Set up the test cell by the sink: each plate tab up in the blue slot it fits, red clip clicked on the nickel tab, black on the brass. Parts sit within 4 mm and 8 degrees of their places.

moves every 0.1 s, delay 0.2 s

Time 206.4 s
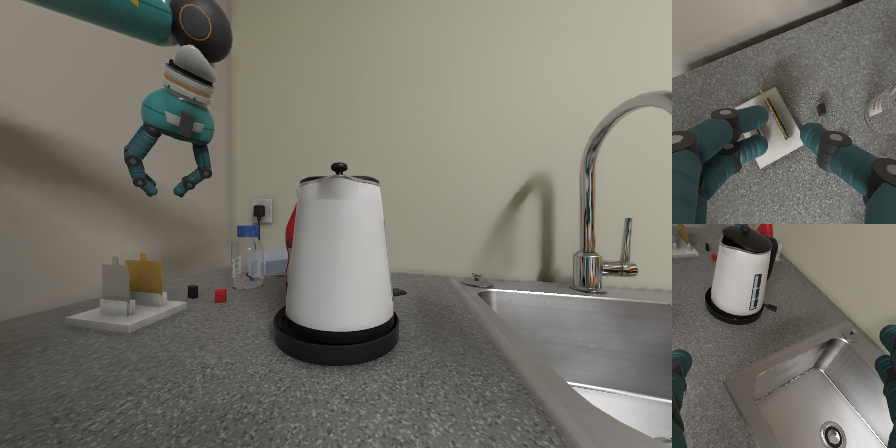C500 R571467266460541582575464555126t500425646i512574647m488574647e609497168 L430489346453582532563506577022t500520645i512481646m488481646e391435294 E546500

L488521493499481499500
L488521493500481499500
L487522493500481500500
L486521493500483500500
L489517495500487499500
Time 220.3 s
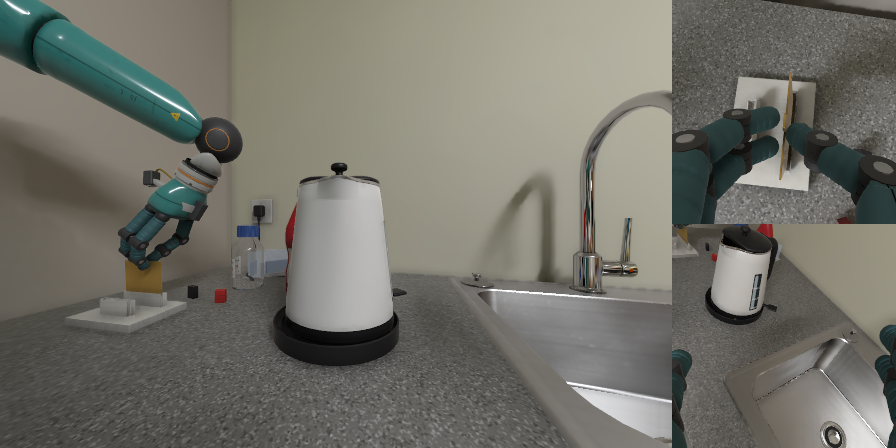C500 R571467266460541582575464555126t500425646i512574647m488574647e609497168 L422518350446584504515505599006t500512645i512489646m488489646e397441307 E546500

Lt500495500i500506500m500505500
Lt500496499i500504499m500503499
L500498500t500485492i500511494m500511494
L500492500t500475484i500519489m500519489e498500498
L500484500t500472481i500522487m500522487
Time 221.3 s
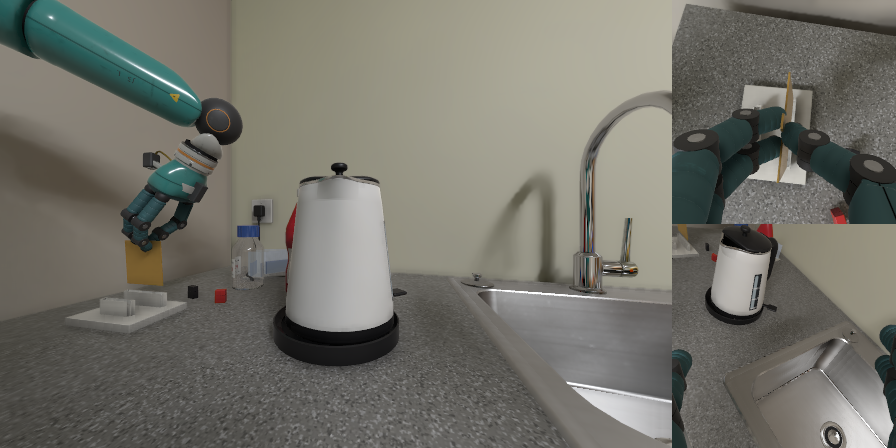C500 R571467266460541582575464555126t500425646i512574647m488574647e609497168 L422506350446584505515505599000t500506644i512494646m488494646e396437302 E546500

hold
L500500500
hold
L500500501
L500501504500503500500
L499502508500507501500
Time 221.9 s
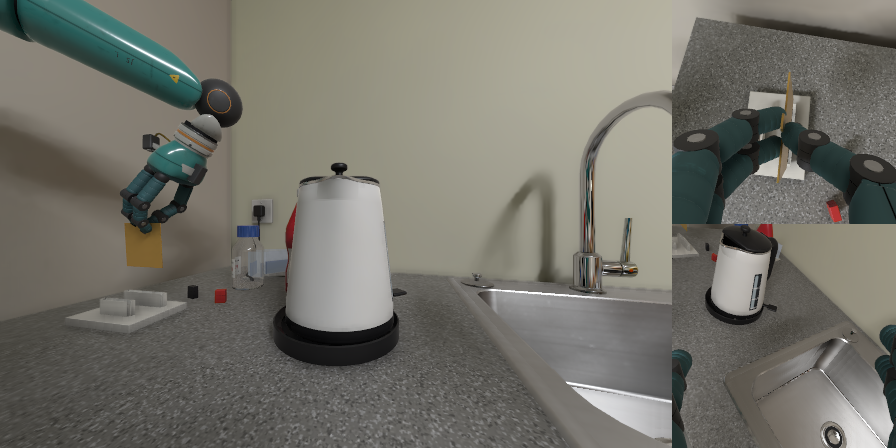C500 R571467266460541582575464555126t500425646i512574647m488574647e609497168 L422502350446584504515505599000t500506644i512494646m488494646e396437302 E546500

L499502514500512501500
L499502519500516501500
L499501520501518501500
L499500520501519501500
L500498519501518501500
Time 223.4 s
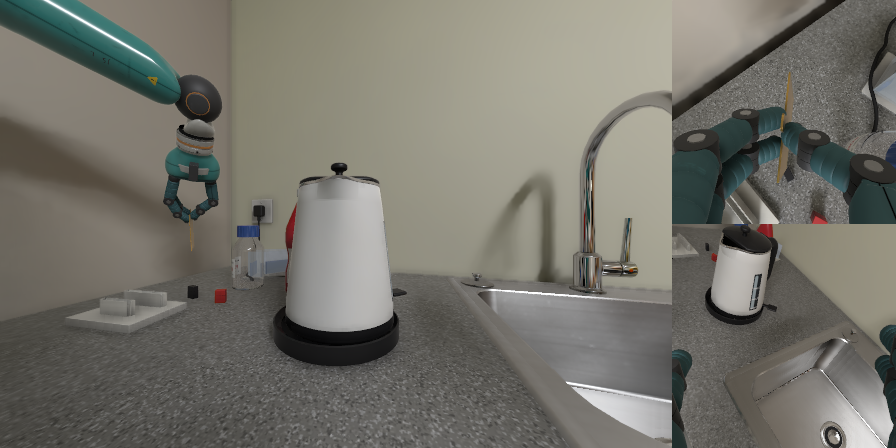C500 R571467266460541582575464555126t500425646i512574647m488574647e609497168 L423497379468580550588505548000t500506644i512494646m488494646e392435295 E546500

L506491517501518500500
L506492517501518500500
L507493517501519500500
L509494518501519500500
L510495518501518500500
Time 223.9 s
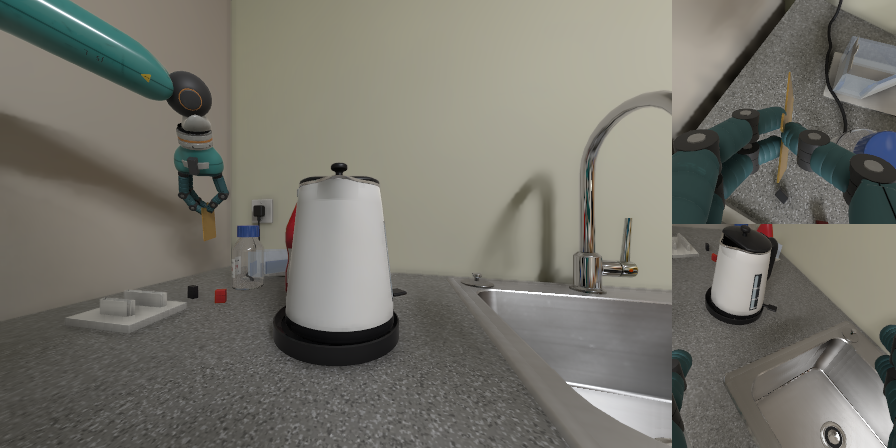C500 R571467266460541582575464555126t500425646i512574647m488574647e609497168 L427492387484579559598506520000t500506644i512494646m488494646e391436294 E546500

L511496519501518500500
L511496519502518500500
L512497519502519499500
L513499520501519499500
L514501520501518500500
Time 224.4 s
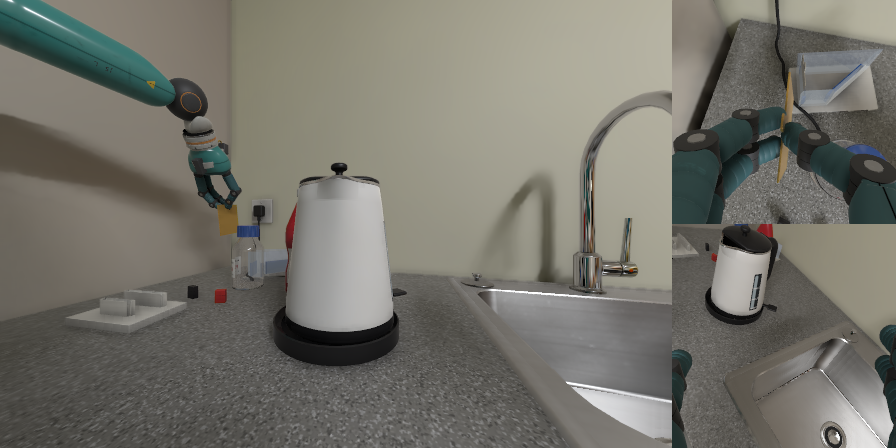C500 R571467266460541582575464555126t500425646i512574647m488574647e609497168 L433490399507578562598506482000t500506644i512494646m488494646e389442299 E546500

L516503521501518500500
L517504522501518500500
L518506523501518499500
L519509523502518499500
L520510524502518499500
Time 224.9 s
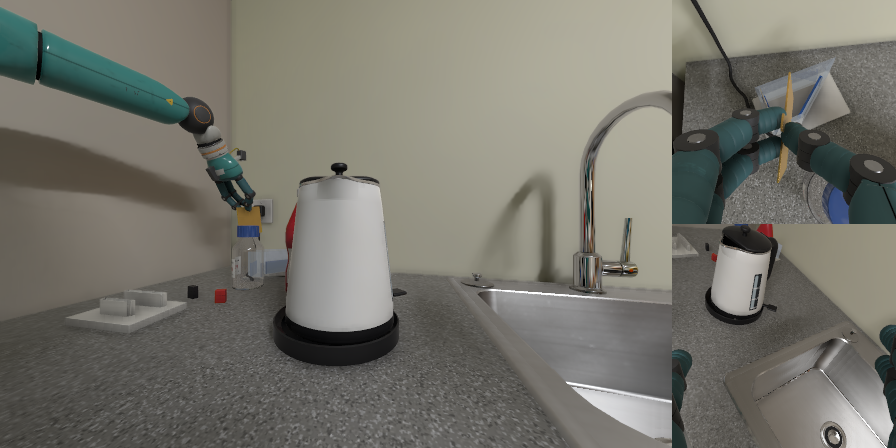C500 R571467266460541582575464555126t500425646i512574647m488574647e609497168 L442492410528577557587505451000t500506644i512494646m488494646e392450310 E546500

L520511524501518500500
L520512523501517500500
L516510517501513500500
L510506511501508500500
L504502505
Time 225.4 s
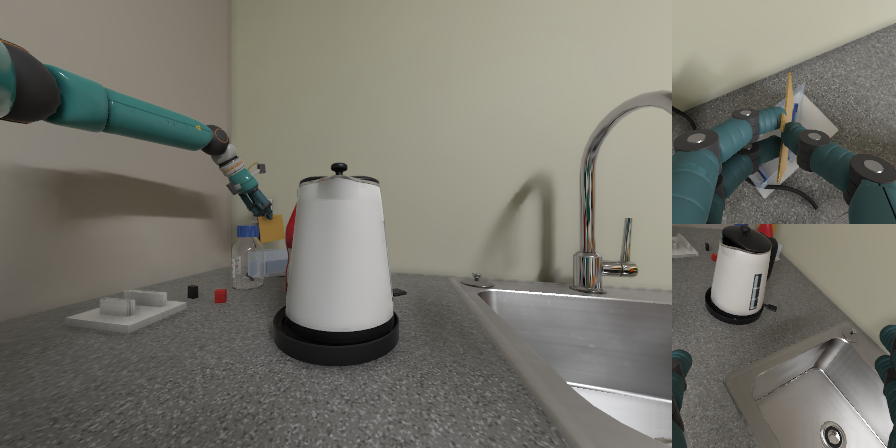C500 R571467266460541582575464555126t500425646i512574647m488574647e609497168 L453498421544576548568505427000t500506644i512494646m488494646e401461323 E546500

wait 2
L500500500500500500500
hold
L500501500
L500505499501499501500
L500510498502499501500
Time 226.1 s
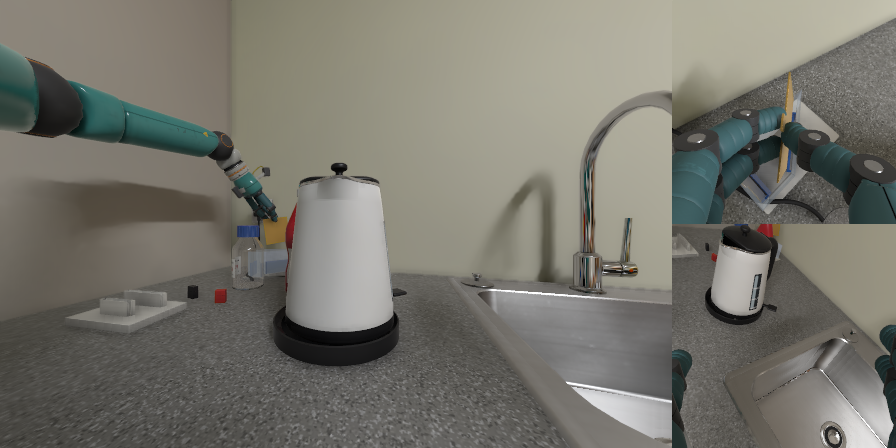C500 R571467266460541582575464555126t500425646i512574647m488574647e609497168 L454499423546576547566506425000t500506644i512494646m488494646e403463325 E546500

L501516497502499501500
L501520498
L502519498i500523487
L503516498
L503513499
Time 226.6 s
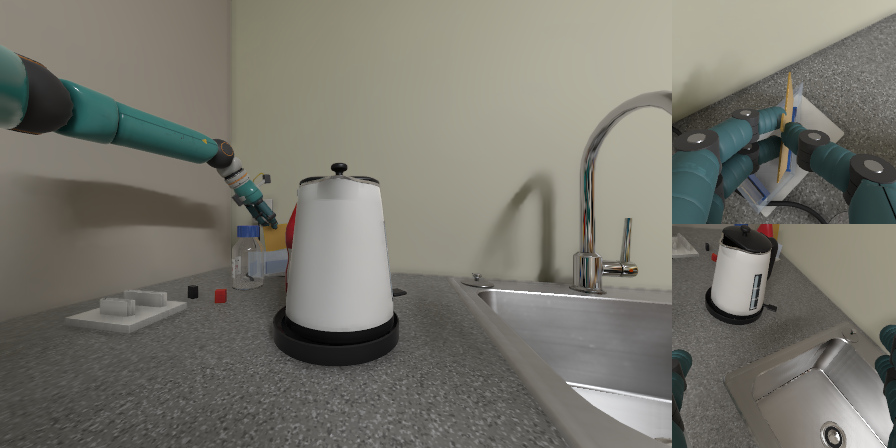C500 R571467266460541582575464555126t500425646i512574647m488574647e609497168 L454506422544575549567509427000t500506644i512494646m488494646e401463324 E546500

L501511499
L499508499
L498504499
hold
L500500499499500501500
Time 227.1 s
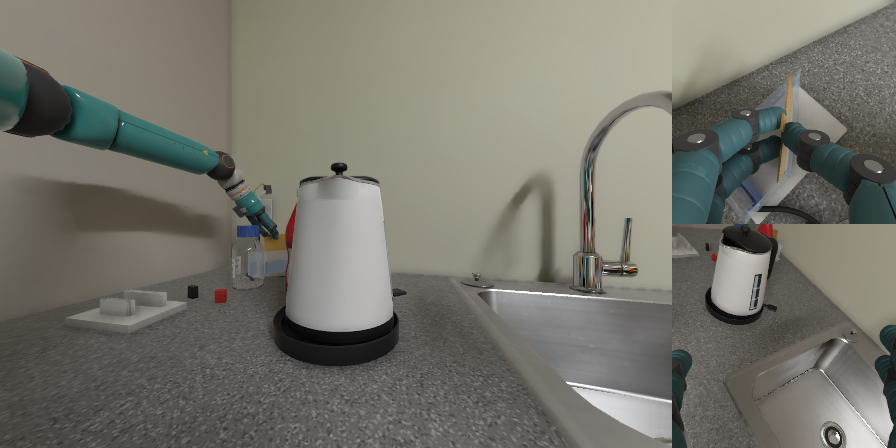C500 R571467266460541582575464555126t500425646i512574647m488574647e609497168 L455512422544575549567509427000t500506644i512494646m488494646e401463324 E546500

L501501500497500503500
L503503502496500505500
L505507503497500507500
L506511503497500508500
L504514502498500506500
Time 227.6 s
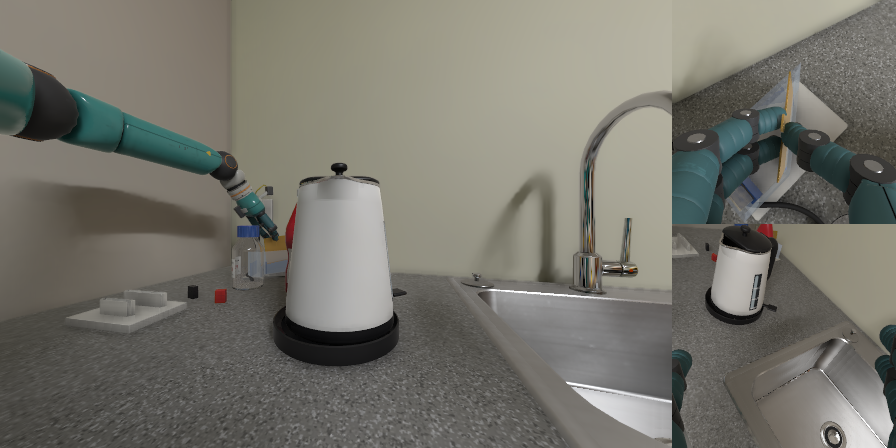C500 R571467266460541582575464555126t500425646i512574647m488574647e609497168 L456513422540579546567509426000t500506644i512494646m488494646e404466326 E546500

L501514501
L500509500
hold
L500500500
hold
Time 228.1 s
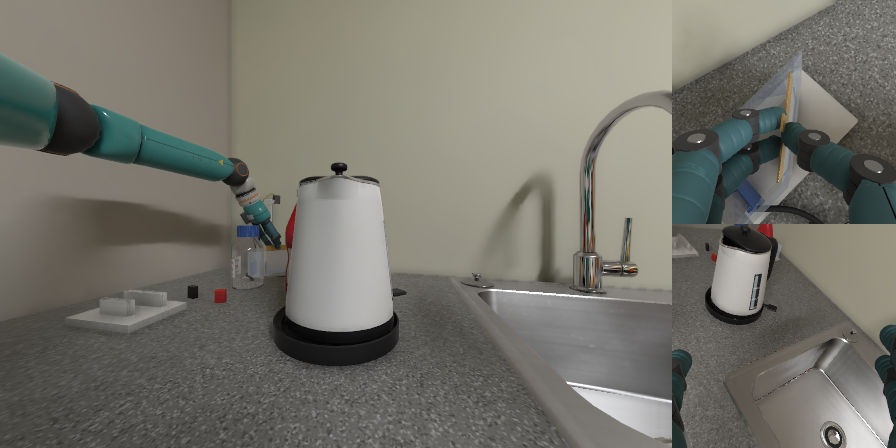C500 R571467266460541582575464555126t500425646i512574647m488574647e609497168 L457519422535583544566512426000t500506644i512494646m488494646e406468328 E546500

Lt500480489i500518491m500517492
Lt500493497i500506498m500506498
Lt500501500i500499500m500499500
Lt500502500i500498500m500498500
Lt500503499i500497499m500497499
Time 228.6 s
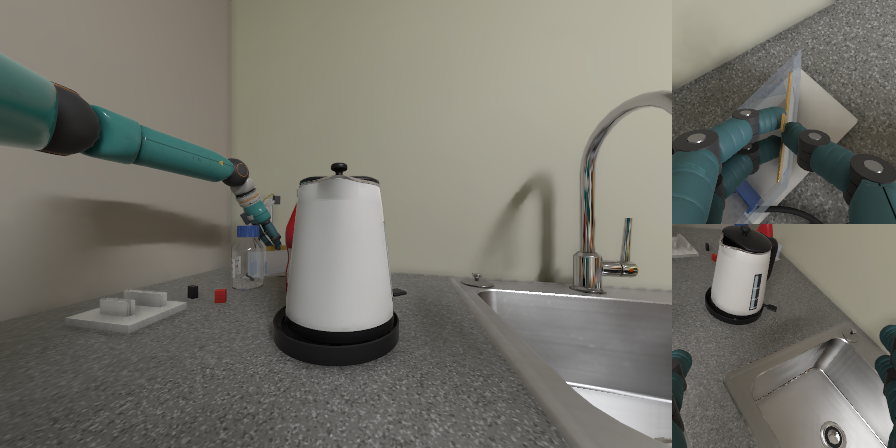C500 R571467266460541582575464555126t500425646i512574647m488574647e609497168 L457519422535583544566512426000t500507645i512493646m488493646e406468328 E546500

Lt500503499i500496499m500496499
Lt500505500i500495500m500495500
Lt500505501
L500499500m500497501
L500493500
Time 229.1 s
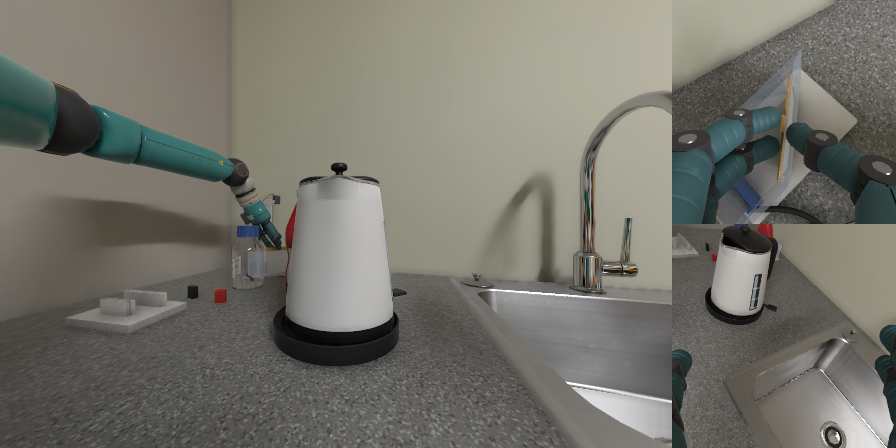C500 R571467266460541582575464555126t500425646i512574647m488574647e609497168 L457519422535583544566512426006t500512644i512488646m488488646e406468328 E546500

L500485499
L499476493500501500500
L499469486500503499500t500505500i500495500m500495500
L498465474500505499500t500507500i500493500m500493500
L497465463500507499500
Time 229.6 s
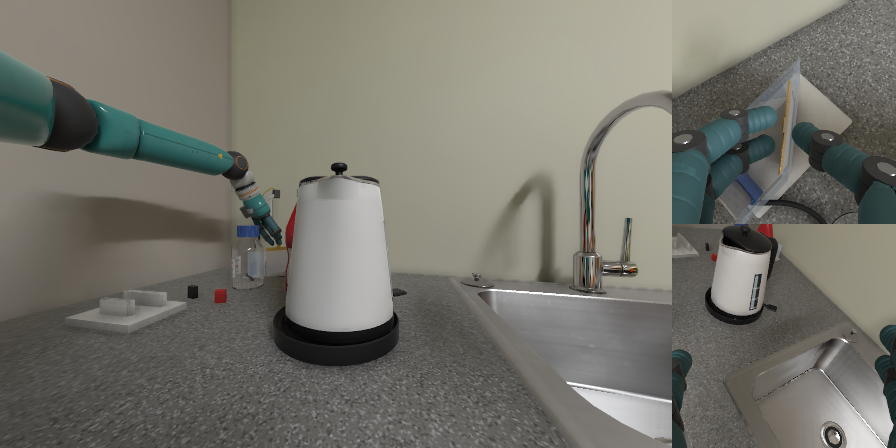C500 R571467266460541582575464555126t500425646i512574647m488574647e609497168 L457511420535583544565512425011t500515645i512487646m488486646e404464326 E546500

L495465457500509499500
L493469456499511499500
L491474453499512499500e477480466
L488481451499512498500e476484463
L485493450499513497500
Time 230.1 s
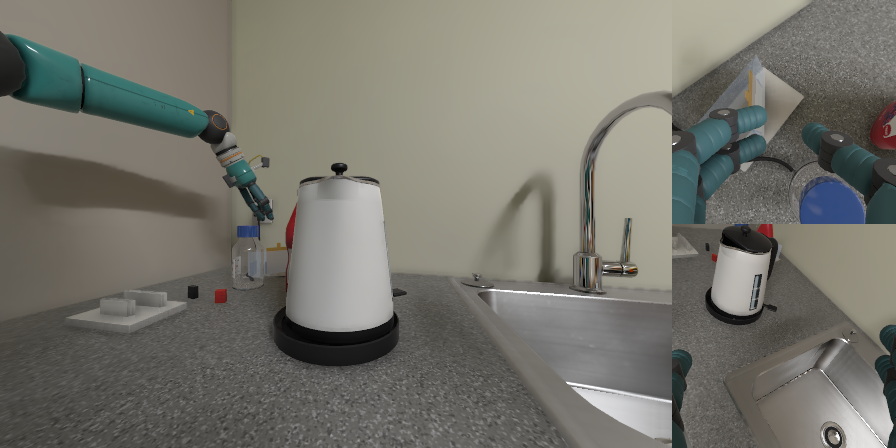C500 R571467266460541582575464555126t500425646i512574647m488574647e609497168 L454493400543582538553511416024t500521645i512480646m488480646e392451310 E546500

L483507451498514497500
L484522456498514497500
L486534463498512496500
L490544470498510496500
L493549477498509496500
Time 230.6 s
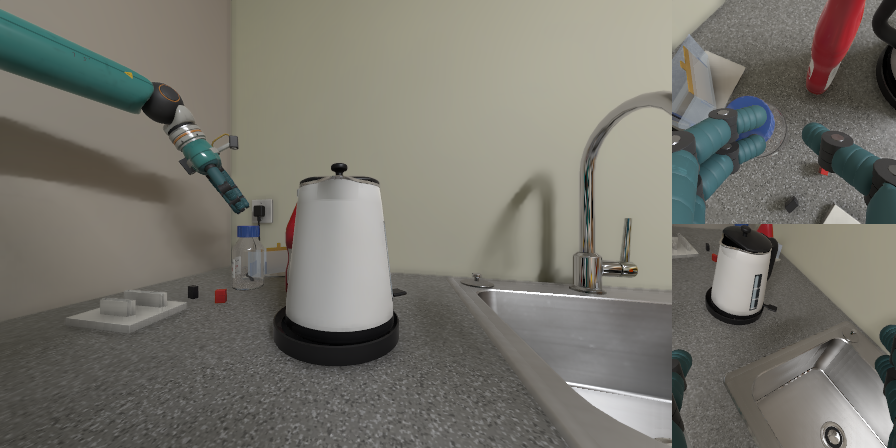C500 R571467266460541582575464555126t500425646i512574647m488574647e609497168 L447496374554580526532508406024t500521645i512480646m488480646e381448291 E546500

L497550482498507496500
L500547487498505497500
L502536491499504498500
L503523495
L501510498
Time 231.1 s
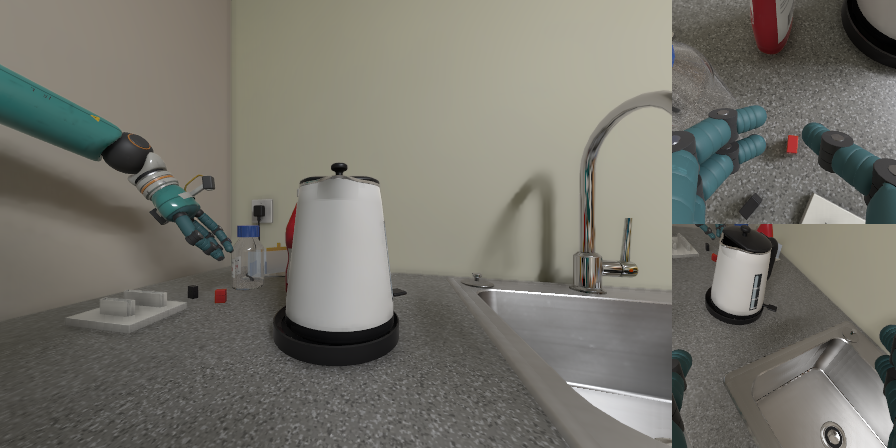C500 R571467266460541582575464555126t500425646i512574647m488574647e609497168 L444521364562577516520504402024t500521645i512480646m488480646e378452291 E546500

L500503499500500500500
hold
hold
L500504500t500497500i500503500m500503500
L500510500t500498500i500501500m500502500
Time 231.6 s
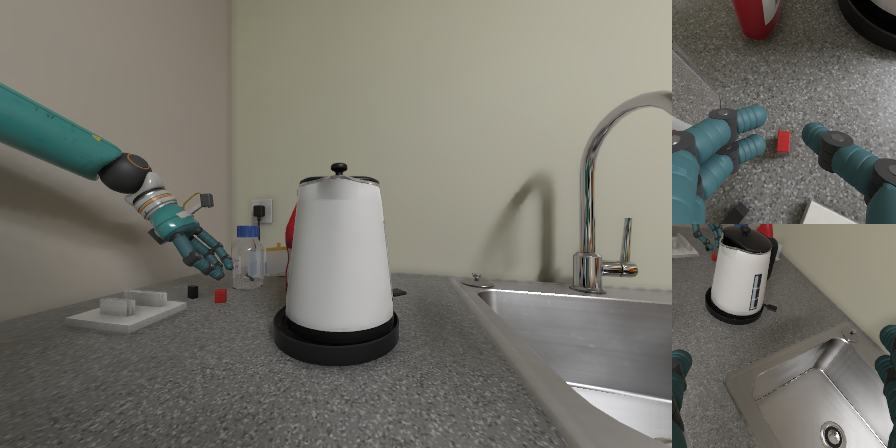C500 R571467266460541582575464555126t500425646i512574647m488574647e609497168 L445525363563577515519504402024t500521645i512480646m488480646e378453291 E546500

L500513501i500502500m500503500
L500514501t500498500
L500513500i500502500
L500511500t500499500i500501500
L500510500t500498500i500502500m500502500
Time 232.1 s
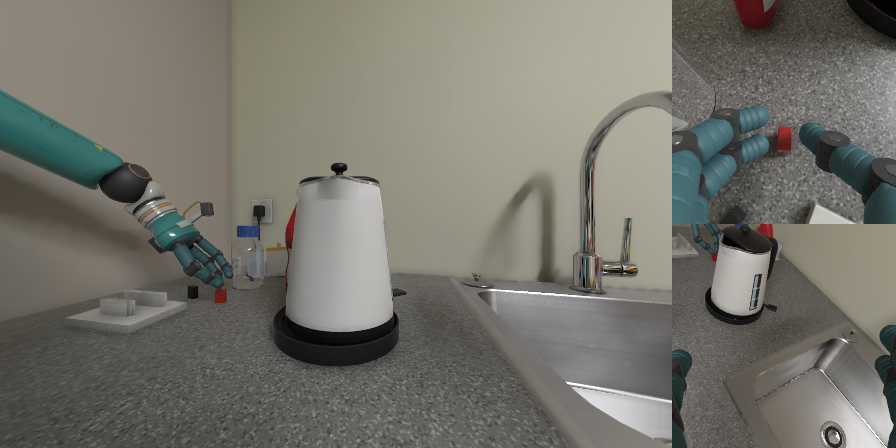C500 R571467266460541582575464555126t500425646i512574647m488574647e609497168 L445531363563577515519504402019t500519645i512482646m488482646e379454294 E546500

L500509500t500501500i500500501m500500501
L500505500m500499500
Li500499500m500499500
hold
Lt500497501i500505500m500505500
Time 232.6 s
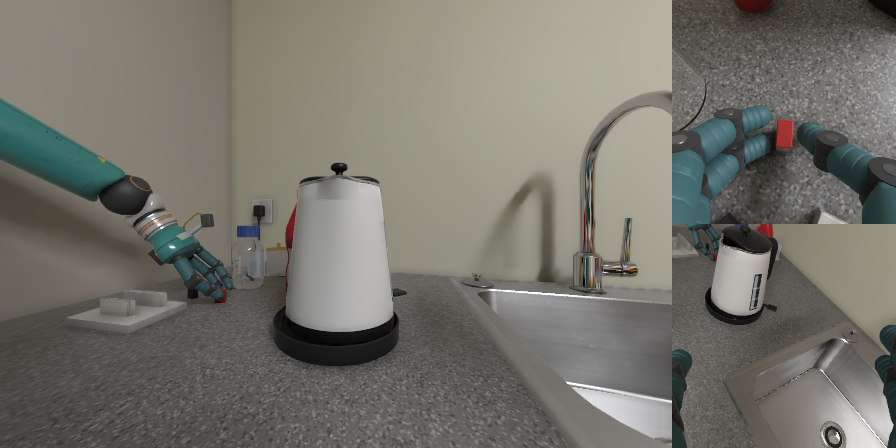C500 R571467266460541582575464555126t500425646i512574647m488574647e609497168 L445535363562577515519504402019t500519645i512483647m488483647e379455295 E546500

Lt500496500
Lt500496500m500505500
Lt500495500i500506500m500505500
Lt500495500i500506500m500505500
Lt500498500i500506500m500505500
Lt500498499i500502499m500502499
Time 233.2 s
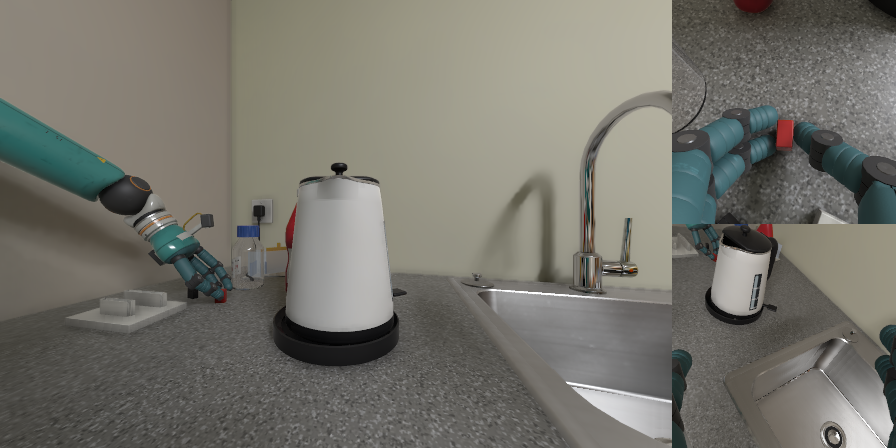C500 R571467266460541582575464555126t500425646i512574647m488574647e609497168 L445535363562577515519504402008t500514646i512489647m488488647e379455295 E546500

Lt500496498i500502498m500502498
hold
hold
hold
L500493500
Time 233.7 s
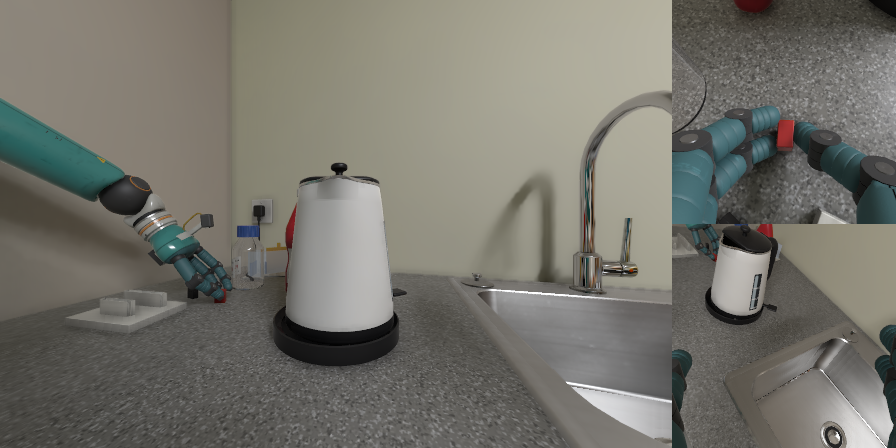C500 R571467266460541582575464555126t500425646i512574647m488574647e609497168 L445535363562577515519504402008t500514646i512489647m488489646e379455295 E546500

L499485501
L492478506500497499500
L484475514500494499500
L475476524500489499500
L470478532500485498500
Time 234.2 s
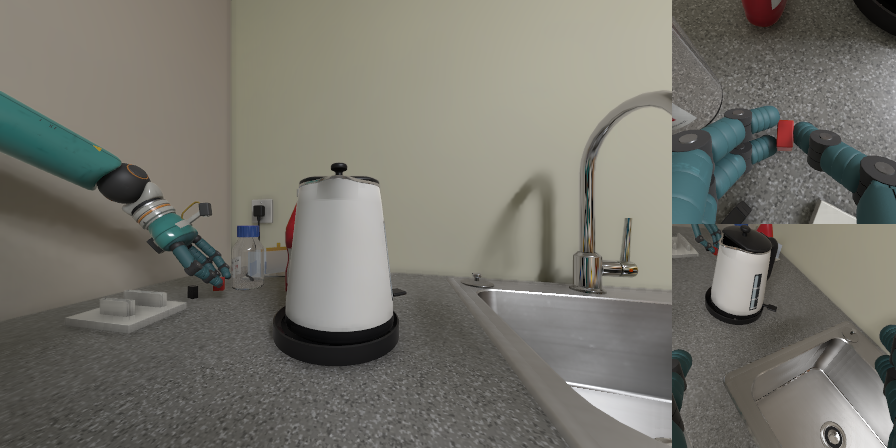C500 R571467266460541582575464555126t500425646i512574647m488574647e609497168 L441527366562576518523504403008t500514645i512489647m488489646e378454292 E546500

L470479537501483497500
L474480538501482497500
L480481536501481498500
L486482535501481498500
L492483534501481498500
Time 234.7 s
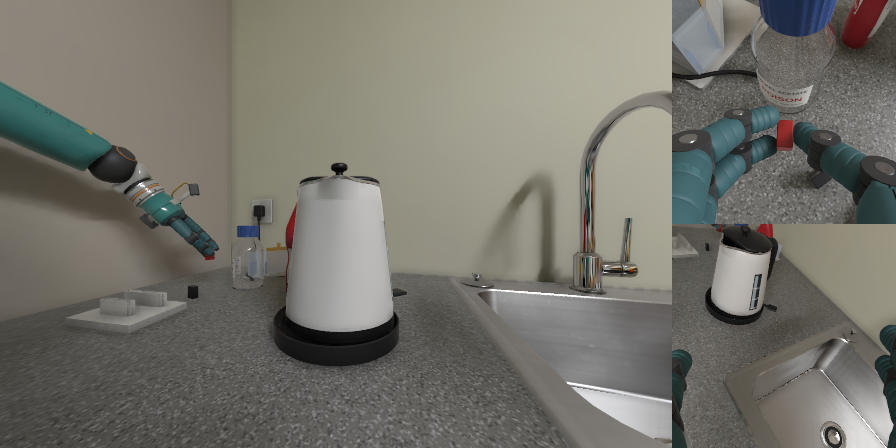C500 R571467266460541582575464555126t500425646i512574647m488574647e609497168 L427515385557573537552503415008t500514645i512489647m488489646e379452293 E546500

L496485532501481498500
L502487530502482499500
L505487529502481499500
L509489528502481499500e513492513
L511491526502481499500
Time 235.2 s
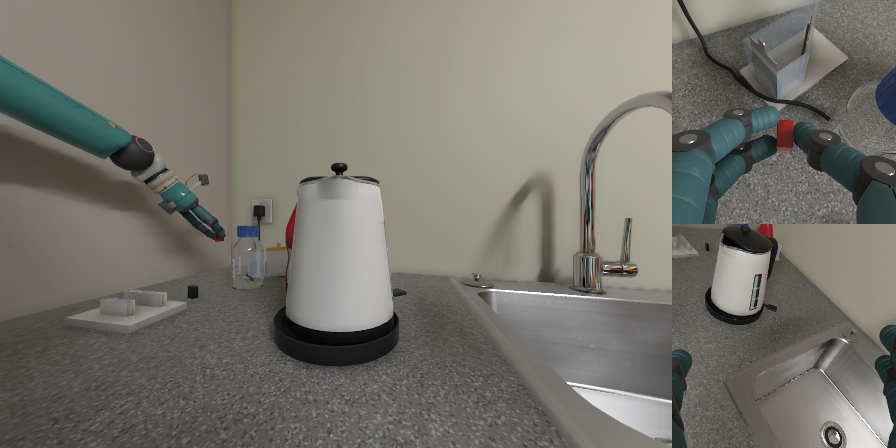C500 R571467266460541582575464555126t500425646i512574647m488574647e609497168 L426507403544570556578502437008t500514645i512489647m488489646e385448298 E546500

L514494524502481499500
L516495522502481499500
R500500500 L518498521502481499500
L518500519502481499500
L517504517502481499500e515508520
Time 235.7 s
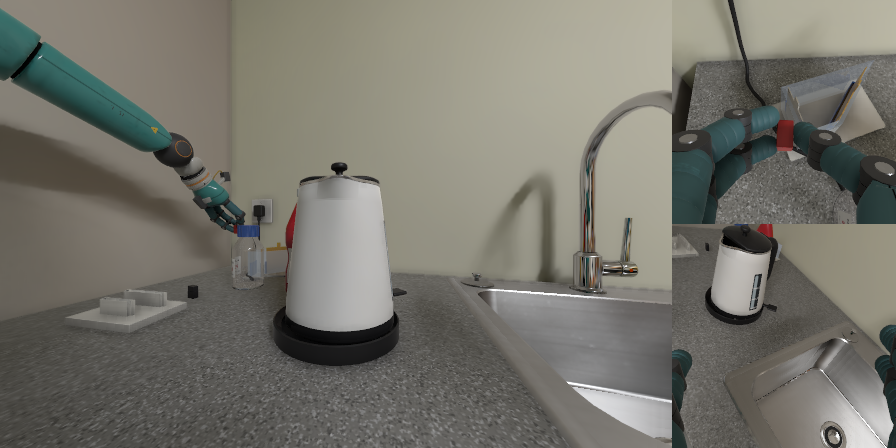C500 R571467266460541582575464555126t500425646i512574647m488574647e609497168 L432504414525568569593502464008t500514645i512489647m488489646e392444305 E546500

L515505516502482500500
L510504513503485500500
L505502508503489500500
L503501504502494500500
L501500501
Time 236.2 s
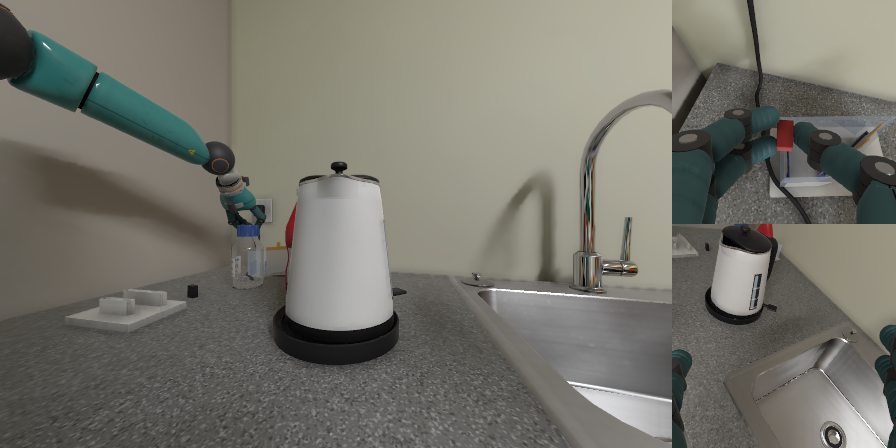C500 R571467266460541582575464555126t500425646i512574647m488574647e609497168 L439506423503565576600502495008t500514645i512489647m488489646e399451316 E546500

hold
hold
L500505500
L500510500
L500513500500500501500
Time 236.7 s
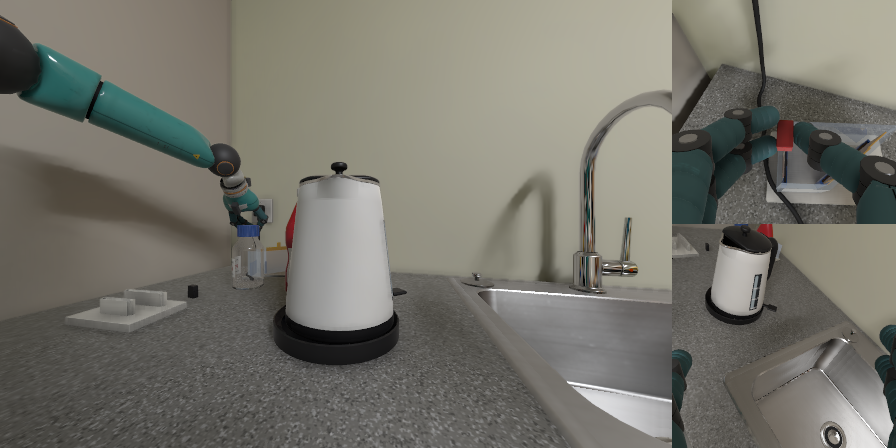C500 R571467266460541582575464555126t500425646i512574647m488574647e609497168 L440506423501564577600502497008t500514645i512489647m488489646e398453317 E546500

L500511500
L500508500
L500505500
L500503501498499500500
L500502502497499500500
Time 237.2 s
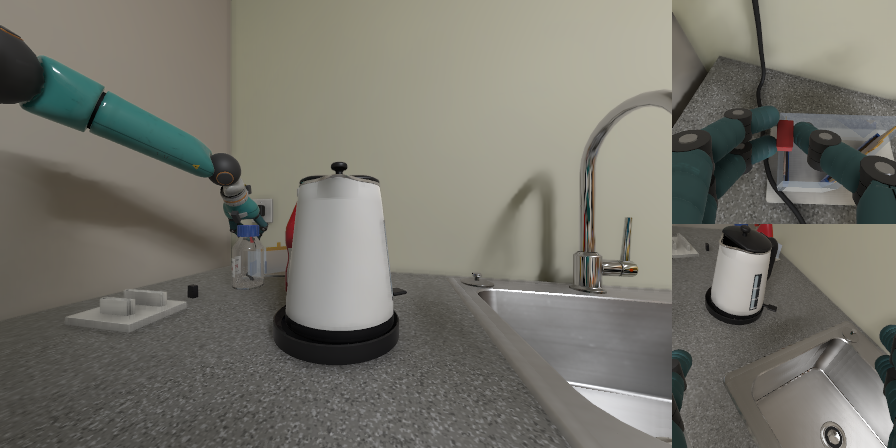C500 R571467266460541582575464555126t500425646i512574647m488574647e609497168 L440511423500564577600503497008t500514645i512489647m488489646e398456318 E546500

L500501503496500500500
L500501503495500500500
L500503502494500500500
L500504501494500500500
L500504501494500500500e501520508
